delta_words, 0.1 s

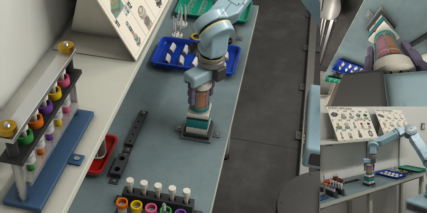R 128 869 1131, -1 100 -2, -77 -2 -63, 56. Camera 1001, 0 63 78, 100 0 0

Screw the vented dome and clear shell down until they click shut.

R right 7 down 6 near 10 cw 25 tipright 1 close 8
